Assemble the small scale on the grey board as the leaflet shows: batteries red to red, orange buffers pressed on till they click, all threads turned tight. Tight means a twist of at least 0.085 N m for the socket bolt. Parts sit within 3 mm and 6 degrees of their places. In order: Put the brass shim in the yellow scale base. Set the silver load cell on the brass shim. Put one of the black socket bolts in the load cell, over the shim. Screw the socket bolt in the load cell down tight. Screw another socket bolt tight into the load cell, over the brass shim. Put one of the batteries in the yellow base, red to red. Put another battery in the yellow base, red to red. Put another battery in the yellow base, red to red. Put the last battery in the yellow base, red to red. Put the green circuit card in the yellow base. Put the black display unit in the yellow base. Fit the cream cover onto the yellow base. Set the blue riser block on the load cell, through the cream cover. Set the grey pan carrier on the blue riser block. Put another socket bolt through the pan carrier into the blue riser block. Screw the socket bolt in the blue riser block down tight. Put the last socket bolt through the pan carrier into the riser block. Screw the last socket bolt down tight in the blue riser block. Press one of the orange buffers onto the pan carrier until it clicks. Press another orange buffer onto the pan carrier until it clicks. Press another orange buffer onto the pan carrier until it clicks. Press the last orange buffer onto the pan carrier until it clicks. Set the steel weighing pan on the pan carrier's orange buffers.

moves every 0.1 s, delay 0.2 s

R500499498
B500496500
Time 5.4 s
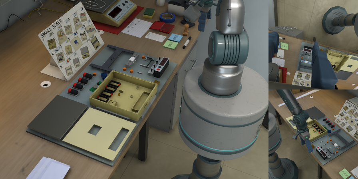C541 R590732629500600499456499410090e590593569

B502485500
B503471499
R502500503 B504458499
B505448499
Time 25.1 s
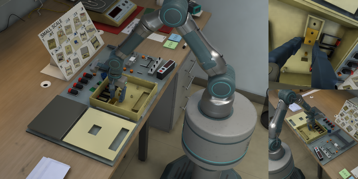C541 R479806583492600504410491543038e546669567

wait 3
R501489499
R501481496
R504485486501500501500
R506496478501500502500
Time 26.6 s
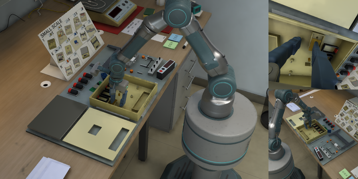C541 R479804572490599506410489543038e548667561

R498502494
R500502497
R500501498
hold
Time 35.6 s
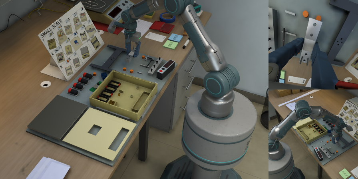C541 R499793662500600500410500543029e556676603

R486497445
R487498445
R487498445
R487498445
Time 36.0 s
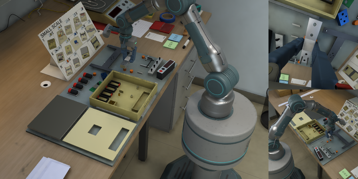C541 R493791639501600501410500543029e555670591

R487498445500500500500
R487498445
R487498445
R487498445
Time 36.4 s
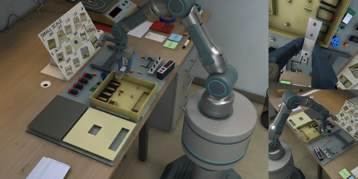C541 R487791616501600502410500543029e554667579

R487498446
R488504449500499500500
R490511455
R494518471
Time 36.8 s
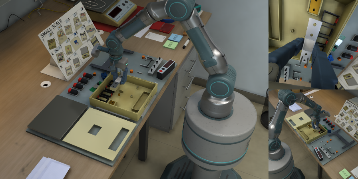C541 R481791593501600503410500543029e551666569

R497520488
R500513498
R501504500
hold
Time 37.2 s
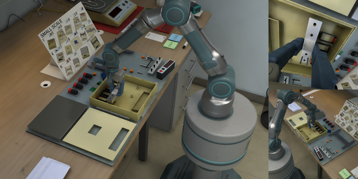C541 R479799582501600503409500542029e546669567

hold
hold
hold
R501498502
R502499502
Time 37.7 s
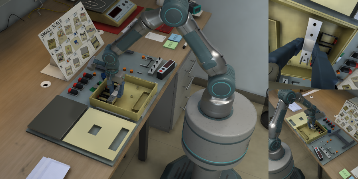C541 R479800582501600503409500542029e546669567

hold
hold
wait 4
R500500500
R500502500
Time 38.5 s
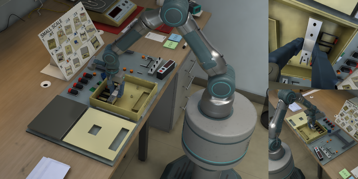C541 R479800583501600503409500542029e546669567

R501504500
R501504500
R501502499
R500500498
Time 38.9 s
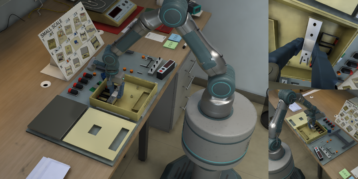C541 R479802583501600503409500542029e545669567

R501501498498501500500
R501502499497501501500
R501502500
hold
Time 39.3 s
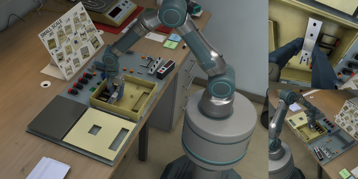C541 R479803582501600501410501543029e545670568

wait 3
R500498499
hold
R501498499
hold
hold
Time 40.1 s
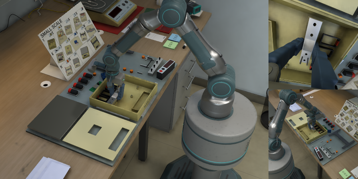C541 R479804582500600500410500543029e544670568

R501499499500500500512
hold
hold
hold
hold
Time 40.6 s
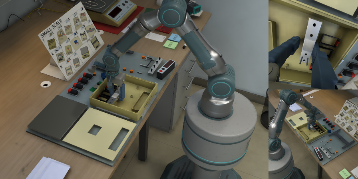C541 R479804582500600500410500543041e544670568

hold
R501484500
R501469501
R504456505
R509454512500500501479
R518464524
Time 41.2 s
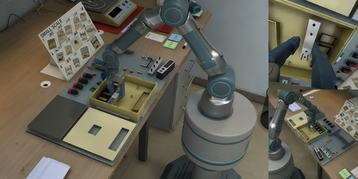C541 R479795582500600500410500543041e550666567

R528479535500500501500
R532493542501500501500
R533500544501500502500
R533504544502500502500
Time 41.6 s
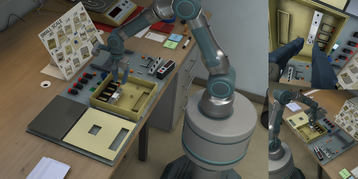C541 R487783594498600500410498543020e562660570

R534505544
R534504543502500501500
R534505543502500502500
R534505543
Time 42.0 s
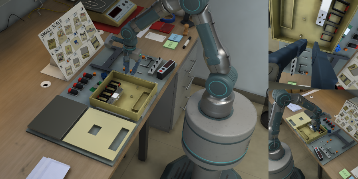C541 R499784610496600501410496543020e567658575

R533505543502500501500
R533504544502500501500
R534504544502500501500
R534505543502500501500
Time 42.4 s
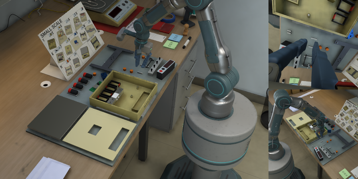C541 R513786629493600502410492543020e573658582

R533505543502500502500
R533504544
R533505543502501501500
R532507541502500501500
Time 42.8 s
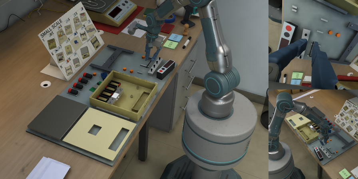C541 R527789647490599504410489542020e577659590

R529509537502500501500
R520515525
R509519511
R502513502501500500500
